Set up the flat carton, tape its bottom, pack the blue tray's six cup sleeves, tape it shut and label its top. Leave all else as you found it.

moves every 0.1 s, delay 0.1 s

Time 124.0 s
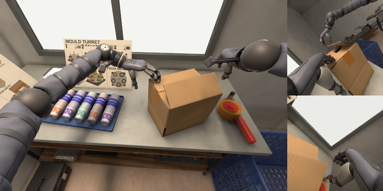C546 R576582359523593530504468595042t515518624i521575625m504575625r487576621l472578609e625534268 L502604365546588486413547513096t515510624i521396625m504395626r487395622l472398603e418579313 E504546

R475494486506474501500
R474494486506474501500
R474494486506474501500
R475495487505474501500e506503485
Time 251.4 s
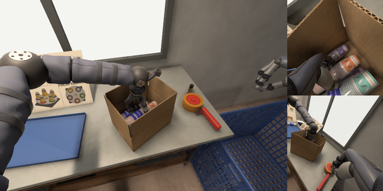C546 R591575327467594507442474577000t515541624i521551626m504549625r488551622l472553609e623596256 L497633346530588464556453432046t515484624i521422625m504423625r487423621l473425609e426553317 E504546

Lt500503500i500497500m500497500r500496500l500496500
Lt500505500i500496500m500496500r500495500l500495500
Lt500508500i500494500m500494500r500493500l501493500
Lt500509500
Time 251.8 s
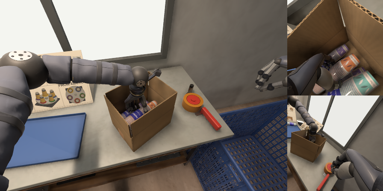C546 R591575327467594507442474577000t515541624i521551626m504549625r488551622l472553609e623596256 L497633346530588464556453432053t515486624i521418626m504418625r487418621l473420609e426553317 E504546

Lt500508500i500498500l500493500
Lt500506500
hold
L500499500
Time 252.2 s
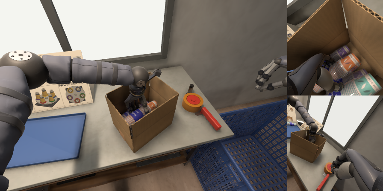C546 R591575327467594507442474577000t515541624i521551626m504549625r488551622l472553609e623596256 L497633346530588464556453432064t515493625i521415625m504415625r487414621l473412609e426553317 E504546

L499498500
L499493501t500501500
L499487502t500498500
L498484501t500497500
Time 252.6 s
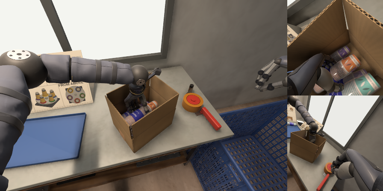C546 R591575327467594507442474577000t515541624i521551626m504549625r488551622l472553609e623596256 L497631347530588464556453432066t515495625i521415625m504415625r487414621l473412609e426552317 E504546

L498480500t500497500
L500469499e497480497
L502456498501500501500
L503445497
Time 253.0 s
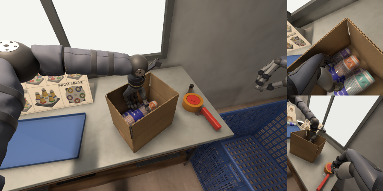C546 R591575327467594507442474577000t515541624i521551626m504549625r488551622l472553609e623596256 L497620347530588464557453432063t515492625i521415625m504415625r487414621l473412609e424546316 E504546

L500440496501500501500
L489441495501503501500e489469489
L475449494501507502500
L456470493501515501500
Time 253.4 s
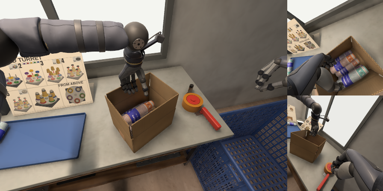C546 R591575327467594507442474577000t515541624i521551626m504549625r488551622l472553609e622596256 L493594345527590465555456429063t515492625i521415625m504415625r487414621l473412609e421534313 E504546

L442491490500522500500
L436500490499524500500e443508472
L436501490499525500500e447510468
L438501489499525501500e450513465
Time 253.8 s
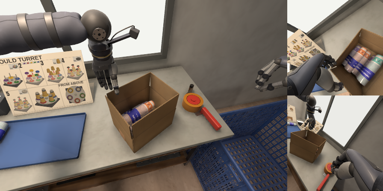C546 R591574327467594507442474577000t515541624i521551626m504549625r488551622l472553609e623596256 L468589341515590459530456415063t515492625i521415625m504415625r487414621l473412609e400532303 E504546

L438502488499525501500e454514462
L437503488499525501500
L437504488499525501500
L438507489499524500500
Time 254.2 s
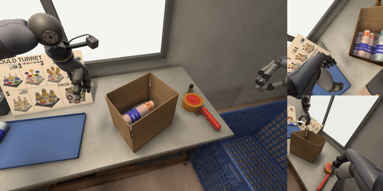C546 R591575327467594507442474577000t515541624i521551626m504549625r488551622l472553609e623596256 L440590335498590456497456410063t515492625i521415625m504415625r487414621l473412609e379539286 E504546

L439509489500524500500
L440511489500523501500
L440513488499523501500
L441516488499522501500
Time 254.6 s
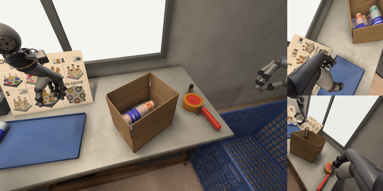C546 R591575327467594507442474577000t515541624i521551626m504549625r488551622l472553609e623596256 L412595330482589459467455417063t515492625i521415625m504415625r487414621l473412609e367548268 E504546

L442518489500522501500
L442518489500522501500
L442518489500521501500
L442519488499521500500
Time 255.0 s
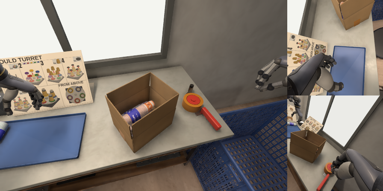C546 R591575327467594507442474577000t515541624i521551626m504549625r488551622l472553609e623596256 L386603326469589466442454433063t515492625i521415625m504415625r487414621l473412609e362554254 E504546

L442519488499522500500
L441519489500522501500
L441519489500522501500
L442519488500522501500
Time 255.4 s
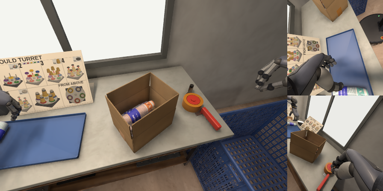C546 R591575327467594508442474577000t515541624i521551626m504549625r488551622l472553609e623596256 L359611321460589477424454455063t515492625i521415625m504415625r487414621l473412609e361557246 E504546

L442519488500521501500
L446520489499520501500
L453523490499518501500
L470531494500512501500
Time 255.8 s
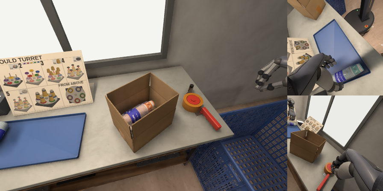C546 R591575327467594508442474577000t515541624i521551626m504549625r488551622l472553609e623596256 L334620316455588489414453480063t515492625i521415625m504415625r487414621l473412609e361557247 E504546

L486536498500506501500
L496531500
L499523500e501500506
L501512500e500498503
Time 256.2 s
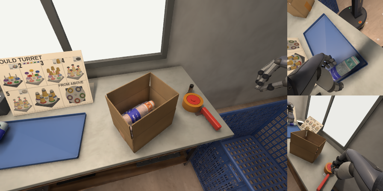C546 R591575327467594507442474578000t515541624i521551626m504549625r488551622l472553609e623596256 L328634315453588493413453488063t515492625i521415625m504415625r487414621l473412609e362559252 E504546

L501504500e499499501
Le499500499
hold
hold
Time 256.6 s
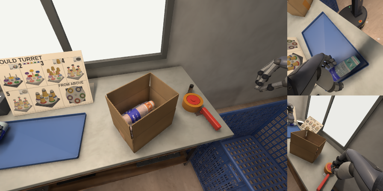C546 R591575327467594508442474577000t515541624i521551626m504549625r488551622l472553609e623596256 L328636315453588493413453487063t515492625i521415625m504415625r487414621l473412609e362559253 E504546

L500508500
L499517500
L499520500
L500519500501501500500
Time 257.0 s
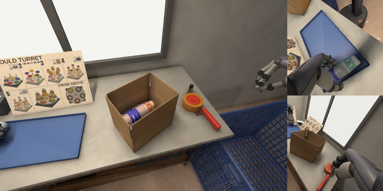C546 R591575327467594508442474577000t515541624i521551626m504549625r488551622l472553609e623596256 L328641315453588493413453487063t515492625i521415625m504415625r487414621l473412609e362559255 E504546

L500515499
L500511499500500500500
L500506500
hold
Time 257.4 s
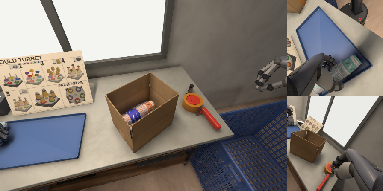C546 R591575327467594508442474577000t515541624i521551626m504549625r488551622l472553609e623596256 L328647315453588493413453488063t515492625i521415625m504415625r487414621l473412609e363561257 E504546

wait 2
Lt500496500i500504500m500504500r500505500l500504500
L500500500t500489500i500512500m500512500r500512500l500512500
Lt500489500m500512500r500512500l500511500
Lt500498500i500508500l500506500
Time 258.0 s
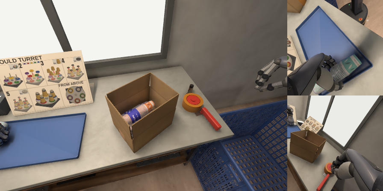C546 R591575327467594507442474577000t515541624i521551626m504549625r488551622l472553609e623596256 L328648315453588493413453488054t515488625i521420626m504419626r487419621l473418610e363561258 E504546

L500500500t500495499i500499499m500498499r501500500l500501500
Lt500489499i500500499m500497499r501500500
Lt500485498i500501499m500498499
Lt499488499i500504500m500501500r500501500
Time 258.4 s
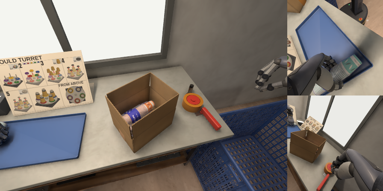C546 R591575327467594507442474577000t515541624i521551626m504549625r488551622l472553609e623596256 L328648315453588493413453488051t516488624i521422625m504421625r488423622l473424609e363561258 E504546

L500501500t499488499i500507500m501505500l500502500
Li500508500
L500499500m500505499l500502500
L500486500
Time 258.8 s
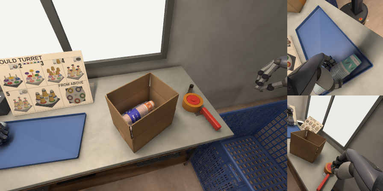C546 R591575327467594508442474577000t515541624i521551626m504549625r488551622l472553609e623596256 L328648315453588494413453488048t516485624i521422626m504422626r487422622l473425609e363561258 E504546

L502472500m500503499
L511466501500496500500r500502499
L523467504500492500500
L539469508501487499500
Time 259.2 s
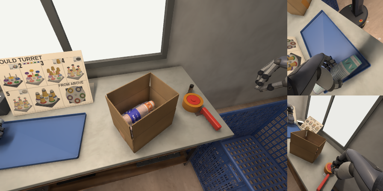C546 R591575327467594507442474577000t515541624i521551626m504549625r488551622l472553609e623596256 L330638316453588492413453486047t515485624i521423626m504423625r487422622l473426609e362559253 E504546

L551470510501482499500
L556471510501480500500
L557471510501480500500
L557470511501480499500
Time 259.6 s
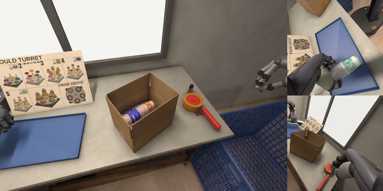C546 R591575327467594507442474577000t515541624i521551626m504549625r488551622l472553609e623596256 L350625319457588483419453464047t515485624i521423626m504423625r487423621l473426609e361558246 E504546

L557470511500480498500
L557471511500479499500
L557471510501479499500
Re500500501 L557471510501480499500e503491519
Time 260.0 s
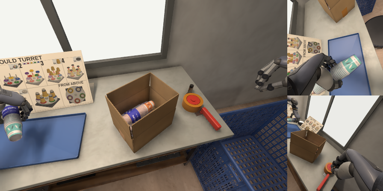C546 R591575327468594507442474577000t515541624i521551626m504549625r488551622l472553609e623596256 L376612323464589472433454441047t515485624i521423626m504423625r487423621l473426609e361557248 E504546

L557471510501480499500
L558469511501479499500
L558472510500479499500
L558475511501478499500
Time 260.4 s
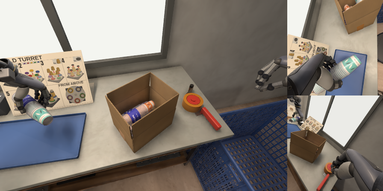C546 R591575327468594508442474577000t515541624i521551626m504549625r488551622l472553609e623596256 L401598328474590464453456423047t515485624i521423626m504423625r487423621l473426609e363552258 E504546

L559478511501478499500e517478537
L560482510501477499500e522476539
L561485510501477499500e527477541
L562489510501476499500e532479542
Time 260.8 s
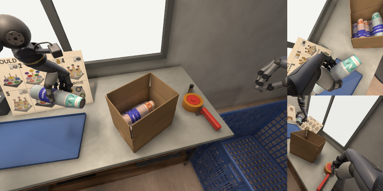C546 R591575327468594508442474577000t515541624i521551626m504549625r488551622l472553609e623596256 L428589332488591460481458411047t515485624i521423626m504423625r487423621l473426609e371543275 E504546

L563493511501476499500e538479542
L563497511501476499500e542481540
L562498510501475499500e547483538
L562499509502475499500e551483534
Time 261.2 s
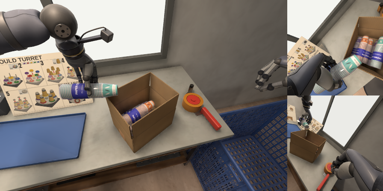C546 R591575327468594507442474577000t515541624i521551626m504549625r488551622l472553609e623596256 L456585337503591459513459410047t515485624i521423626m504423625r487423621l473426609e388533293 E504546

L563499509502475499500
L563500510501475499500
L560506510501477499500
L545524507501484499500
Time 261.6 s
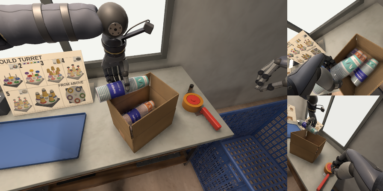C546 R591575327468594508442474577000t515541624i521551626m504549625r488551622l472553609e623596256 L485585341518592465546461420047t515485624i521423626m504423625r487423621l473426609e412528307 E504546

L527540504500491499500e528515513
L512539502500496499500
L504527501
L501513500
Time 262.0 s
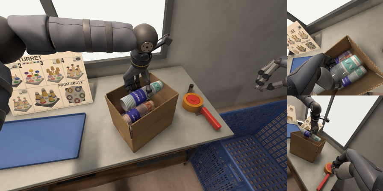C546 R591574327467594507442474577000t515541624i521551626m504549625r488551622l472553609e623596256 L499599344524592469558460429047t515485624i521423626m504423625r487423621l473426609e426533314 E504546

hold
L500500499
hold
L499502500
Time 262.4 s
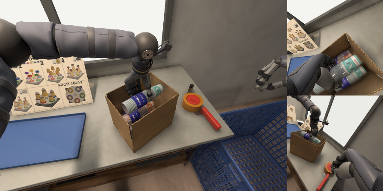C546 R591574327467594508442474577000t515541624i521551626m504549625r488551622l472553609e623596256 L500602344525592469558461429047t515485624i521423626m504423625r487423621l473426609e427534314 E504546

L500512499502500502500
L501524497505500504500
L502532496506500505500
L502534496506500505500e514510505
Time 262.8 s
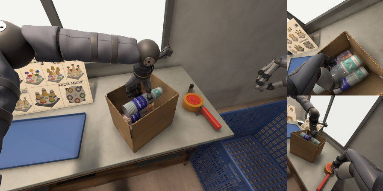C546 R591574327467594507442474577000t515541624i521551626m504549625r488551622l472553609e623596256 L500608343522594473559465427047t515485624i521423626m504423625r487423621l473426609e429536315 E504546

L501528496505500504500e513508504
L500520498504500502500e507506502
L500516499502500501500
L500513499501500501500
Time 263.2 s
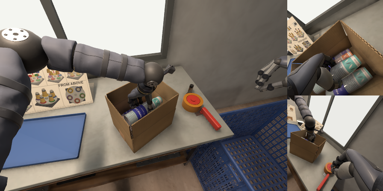C546 R591575327467594508442474577000t515541624i521551626m504549625r488551622l472553609e623596256 L500620342517597480561474425047t515485624i521423626m504423625r487423621l473426609e433540317 E504546

L500512500
L500511500501500501500
L500506500
L500502499
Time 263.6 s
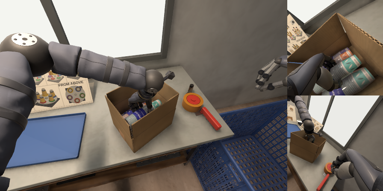C546 R591574327467594507442474577000t515541624i521551626m504549625r488551622l472553609e623596256 L500626342515597481561476425047t515485624i521423626m504423625r487423621l473426609e435543318 E504546

Lt501489499m500502500r500501500
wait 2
L500501500t500495500i500503500m500501500r500501500
Lt500501500i500501500m500501500r500501500
L500501500t500502500i500499500m500499500r500499500l500498500
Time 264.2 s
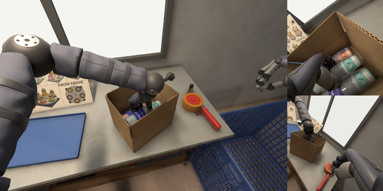C546 R591574327467594507442474577000t515541624i521551626m504549625r488551622l472553609e623596256 L500627342515597481561476424047t515485625i521423626m504423625r487422621l473426609e435543318 E504546

Lt500503500i500497500m500497500r500497500l500497500
Lt500503500i500496500m500495500r500495500l500495500
L500499500t500507500i500491500m500491500r500492500l500489500
L500498500t500510499i500488499m500488500r500492500l500489500
